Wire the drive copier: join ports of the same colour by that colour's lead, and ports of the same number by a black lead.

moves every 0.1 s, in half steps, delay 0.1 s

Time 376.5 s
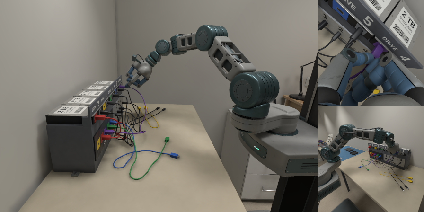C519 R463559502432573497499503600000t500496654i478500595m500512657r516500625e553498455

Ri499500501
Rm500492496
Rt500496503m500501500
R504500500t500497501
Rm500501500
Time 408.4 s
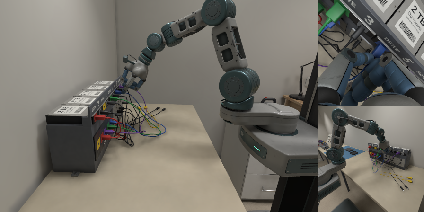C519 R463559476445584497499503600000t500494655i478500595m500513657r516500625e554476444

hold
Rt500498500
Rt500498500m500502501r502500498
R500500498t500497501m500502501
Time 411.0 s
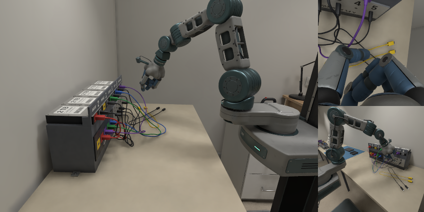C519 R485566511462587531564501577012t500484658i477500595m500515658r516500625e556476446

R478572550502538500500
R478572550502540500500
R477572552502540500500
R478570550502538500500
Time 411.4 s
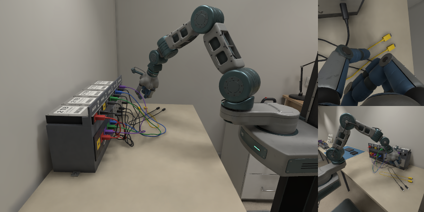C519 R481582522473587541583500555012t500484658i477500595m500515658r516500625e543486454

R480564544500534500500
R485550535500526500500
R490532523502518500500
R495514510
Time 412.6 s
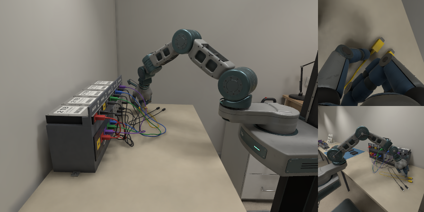C519 R476600539484587547595500531012t500484658i477500595m500515658r516500625e530505467

R495530516
R497518506
Rm500501500
Rm500503501
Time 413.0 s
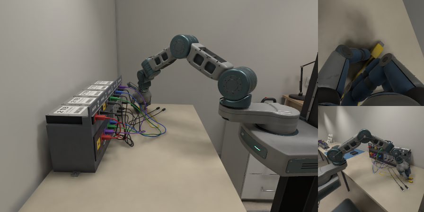C519 R475603541484587547595501531011t500485657i477500595m500515657r516500625e529508469

Rt500498501
Rt500510498m500490497
Rt500522490m500477486
Rm500478486
Rm500482487
Rm500481487
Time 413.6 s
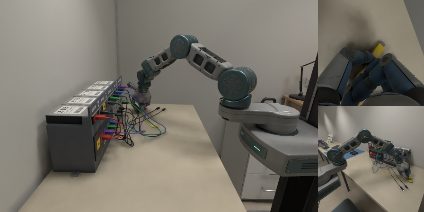C519 R475603541484587547595501531000t500493656i477500595m500511655r516500625e529508469

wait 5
R506480499
R512454499
R516444499
R516454497
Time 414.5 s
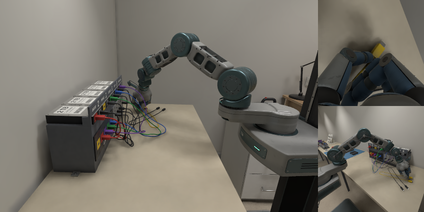C519 R477597541484587547595501531000t500493656i477500595m500511655r516500625e531503467

R510474499
hold
hold
R500500502
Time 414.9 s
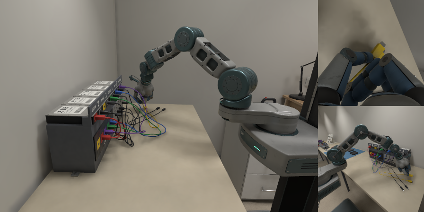C519 R478593540484587547595501531000t500493656i477500595m500511655r516500625e533500466

hold
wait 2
R511468493500496500500
R523436484500492500500
R534410479500490500500
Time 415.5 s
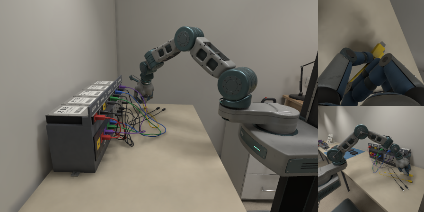C519 R480588540483587547594501533000t500493656i477500595m500511655r516500625e536495464

R536404475500490498500
R537402471500488498500
R537402463500486498500
R534406453500482498500
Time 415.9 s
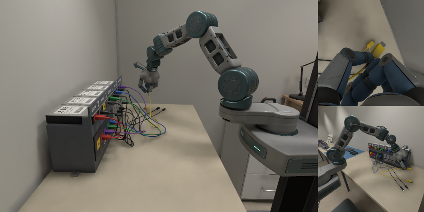C519 R487568534479586546591500541000t500493656i477500595m500511655r516500625e548482454

R531414440500480498500
R528424428498478498500
R525434416498476498500
R520448405500474498500
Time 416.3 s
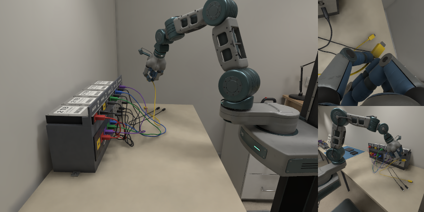C519 R494551520473586543584499554000t500493656i477500595m500511655r516500625e560474440

R515462397500472498500
R509474392500470498500
R507484392500470498500
R504490390500470498500e542496433
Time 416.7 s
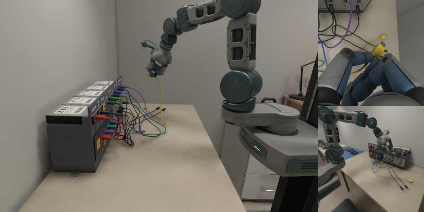C519 R496543499465586537571498570000t500493656i477500595m500511655r516500625e572470425

R500494390498470498500
R496498389500470498500
R493504393500470500500
R487508392500468500500
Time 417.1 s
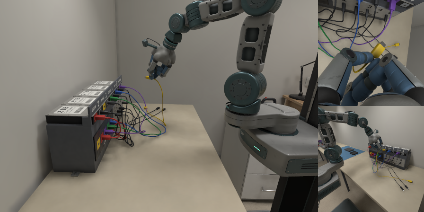C519 R496542475459586530554497584000t500493656i477500595m500511655r516500625e581470413

R481514394500468498500
R475520395500468498500
R471524397500468500500
R469528399500468500500
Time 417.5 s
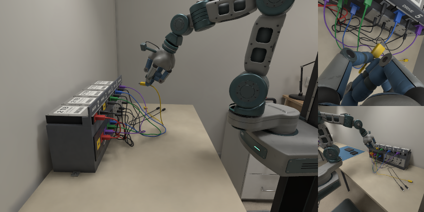C519 R491545452453586520532496594000t500493656i477500595m500511655r516500625e584470408

R464530403500468500500
R460530408500470500500
R455530414500472500500
R444526433500476500500
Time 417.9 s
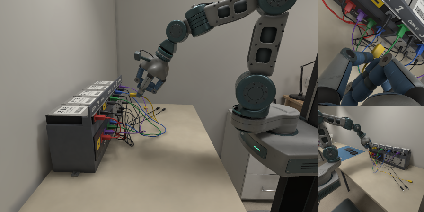C519 R483552431450586509510495599000t500493656i477500595m500511655r516500625e580470408

R434520456500484502500
R438514479500492502500
R448508493500496502500
R472502502
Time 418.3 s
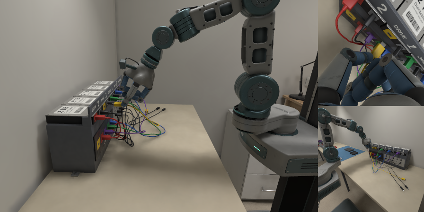C519 R470556423449586505500495600000t500493656i477500595m500511655r516500625e568472410

R490500503
hold
hold
hold
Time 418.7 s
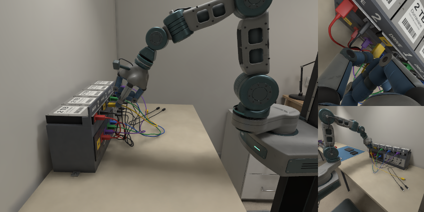C519 R468556423449586504500495600000t500493656i477500595m500511655r516500625e567472410

hold
R496506504498498498500
R489512509498498496500
R485514511498498496500
R487510507
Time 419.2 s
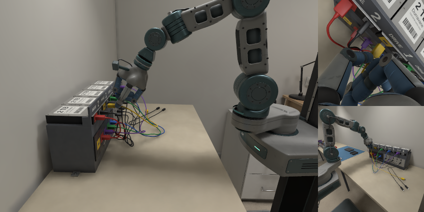C519 R466558424451587503499496600000t500493656i477500595m500511655r516500625e563472412

R494504503
hold
hold
hold
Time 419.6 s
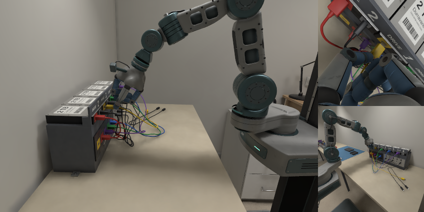C519 R465559425451587502498496600000t500493656i477500595m500511655r516500625e562473412

R496498500
R494496497
R488498497
R482500498
R478500500
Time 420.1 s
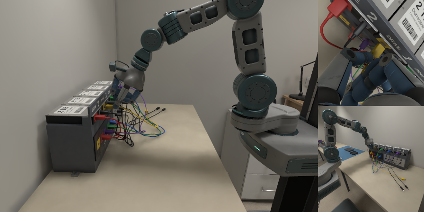C519 R465559424451587502498496600000t500493656i477500595m500511656r516500625e561473413

R474498500
R476500500
hold
R478500500
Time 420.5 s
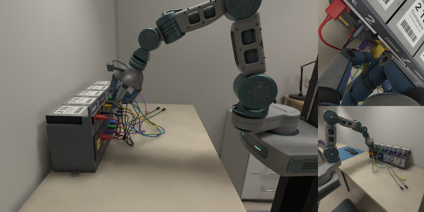C519 R464558424452588502498496600000t500493656i477500595m500512655r516500625e560473413

hold
hold
R484504499
R482500498
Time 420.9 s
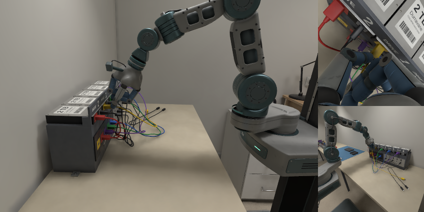C519 R463558424452588502498496600000t500493656i477500595m500511655r516500625e559473413

hold
R480500498
hold
hold
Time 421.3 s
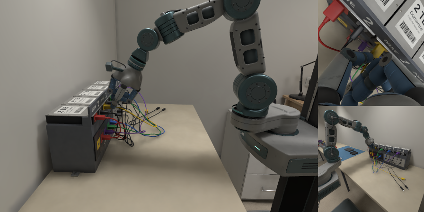C519 R463558424452588503499496600000t500493656i477500595m500511655r516500625e559474413

R496498500t500509495i500500501m500488493r502500497
R508498499
R510500499
hold
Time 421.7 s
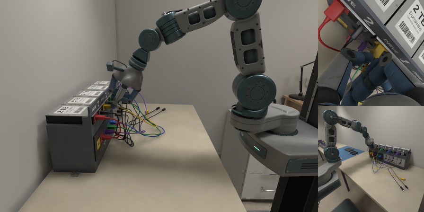C519 R463558424451587503498496600000t500493656i478500595m500512655r516500625e561473413

Ri499500501
Rr502500498
Rt500497501m500501501
hold
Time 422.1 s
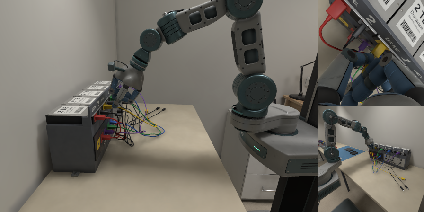C519 R464558424451587502498496600000t500495655i477500595m500510654r516500625e562473412

hold
Rt500497501m500501501
Rt500497501m500501501
Rt500497501
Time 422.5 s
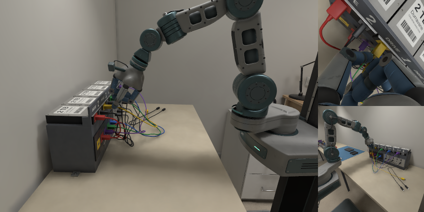C519 R464558424451587502498496600001t500491656i477500595m500511656r516500625e562473412

Rt500497501m500502501
Rt500497501
Rt500497501
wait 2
R526476502i499500503m500501501r504500495
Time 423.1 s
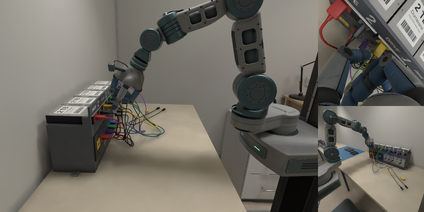C519 R464558424451587502498496600007t500486658i477500595m500513656r516500625e562473412

R549456508500504500500
R558460527500516500500m500501501
R550480551498528500500
R541494564498536500500
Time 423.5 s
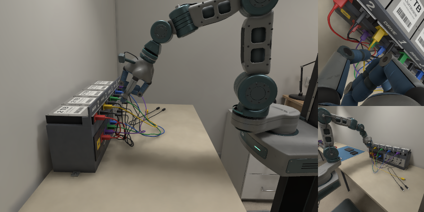C519 R475551430451587507509497600009t500486658i477500595m500514657r516500625e573471410

R538500570498538500500
R534502567500540500500
R532502569500540500500
R534502567498538500500
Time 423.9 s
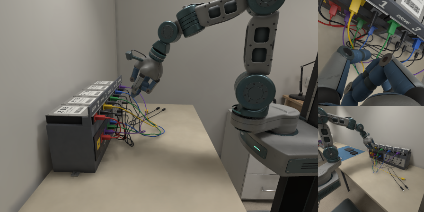C519 R483551445454587520537498593009t500486658i477500595m500514658r516500625e577470410

R534500567498538500500
R534502569500540500500
R532502567500540500500
R534502567500538500500
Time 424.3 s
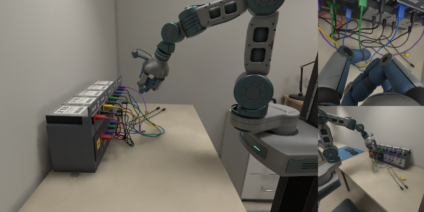C519 R490552460461587531562499579009t500486658i477500595m500514658r516500625e577470411

R532504569500538500500
R524514570500540500500
R514526571500540500500
R504536573500538500500
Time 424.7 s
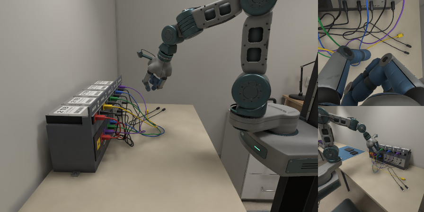C519 R496555475472587540582500558009t500486658i477500595m500514658r516500625e571471415

R498544572502538500500
R496548572502538500500
R494546572500538500500
R496546574500538500500
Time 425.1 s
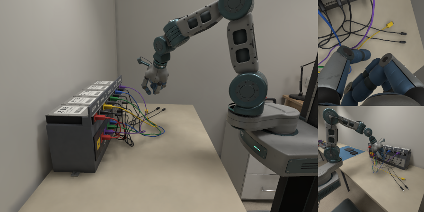C519 R495564491484587547595500532009t500486658i477500595m500514658r516500625e557474425

R496548574502538500500
R496548572502538500500
R496546572500538500500
R496546574500538502500
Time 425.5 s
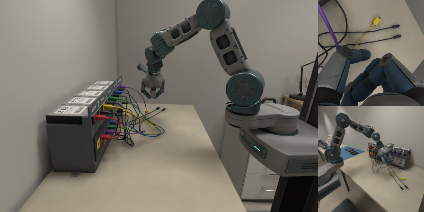C519 R495574506499587549600499504009t500486658i477500595m500514658r516500625e544482437

R494548574502538502500
R496548574502538500500
R496548574502538500500
R495546576502538500500
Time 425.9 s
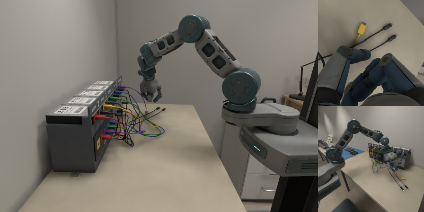C519 R494585522512587548597500475009t500486658i477500595m500514658r516500625e532495450

R496542570500534500500
R497534554500526500500
R499524538502520500500
R498512520
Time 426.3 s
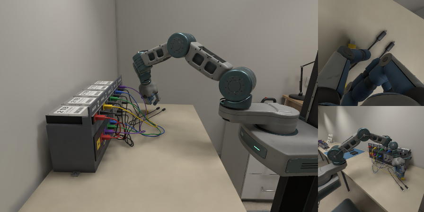C519 R494592534523587544589499455009t500486658i477500595m500514658r516500625e524508462

hold
R500500500500500502500
hold
R500500500500500500500
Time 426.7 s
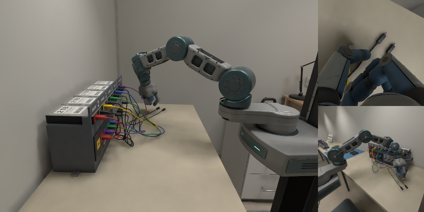C519 R494593535523587544589500454009t500486658i477500595m500514658r516500625e524509463

hold
hold
R511512515508502495500
R519526530517504489500
R523538536519504490500
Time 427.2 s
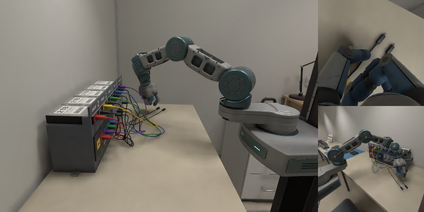C519 R496594537525585547588500453009t500486658i477500595m500514658r516500625e522513464

R521540534519502492500
R516536523512502495500
R507532515
R505520508
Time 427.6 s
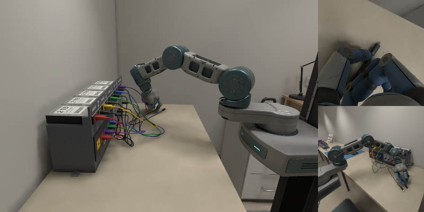C519 R499602544531578555587500451009t500486658i477500595m500514658r516500625e521520466

R502506502
hold
Rm500501501
Rt500510497m500489495
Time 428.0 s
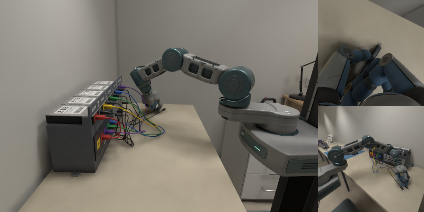C519 R500603544531577555587500451007t500487657i477500595m500513657r516500625e521521466

Rt500522488m500478486
Rt500520489m500480487
Rm500483488
hold
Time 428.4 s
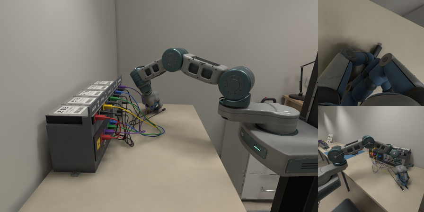C519 R500604544531577555587500451000t500494655i477500595m500509655r516500625e521521466

hold
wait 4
R502478500
R504454502
R504444504
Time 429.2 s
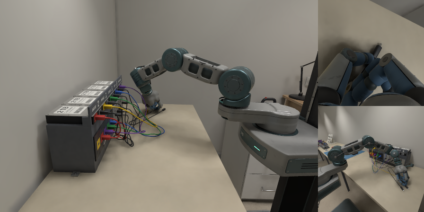C519 R500601544531578555587500451000t500495655i477500595m500509655r516500625e521518466

R504452504
R500472502
R500490500
hold
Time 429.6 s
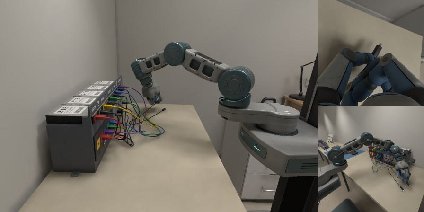C519 R500593545530578555587500451000t500495655i477500595m500509655r516500625e522514466

hold
R500496496500488498500
R499492490500476498500
R499488486502466500500
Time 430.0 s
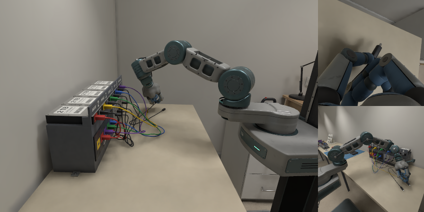C519 R500592544527577557591499459000t500495655i477500595m500509655r516500625e524511464

R499488484502462500500
R500488482500462500500
R497486484500462500500
R497486486500460502500
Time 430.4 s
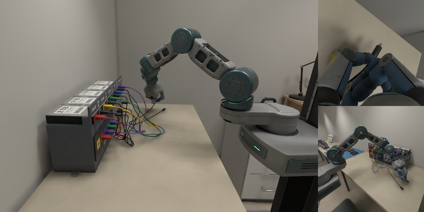C519 R499589541510577563599499486000t500495655i477500595m500509655r516500625e531499458

R499486486500460502500
R501486486500462500500
R499488486500462500500
R499488486502460500500
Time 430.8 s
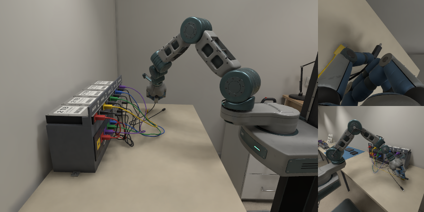C519 R499586538491576564599500515000t500495655i477500595m500509655r516500625e540490456

R499486486502460500500
R499486486500462502500
R499488488500462502500
R499490488500462500500
